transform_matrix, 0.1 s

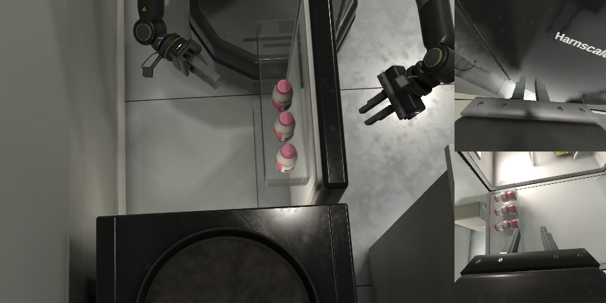R 424 -185 556, 67 74 -4, -8 1 -100, 43. L 577 157 669, 24 -65 -72, -94 -33 -1, 20. Camera 1128 -165 2214, -30 0 -95, 5 100 -2
right matrix: 0.740 -0.077 0.668 0.424 -0.669 0.013 0.743 -0.185 -0.066 -0.997 -0.042 0.556; gripper: 0.043
left matrix: 0.236 -0.943 0.237 0.577 -0.680 -0.334 -0.653 0.157 0.694 -0.007 -0.720 0.669; gripper: 0.020

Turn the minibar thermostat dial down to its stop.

right matrix: 0.658 -0.095 0.747 0.465 -0.735 0.136 0.664 -0.197 -0.165 -0.986 0.020 0.575
left matrix: 0.236 -0.943 0.237 0.576 -0.680 -0.334 -0.653 0.157 0.694 -0.007 -0.720 0.669
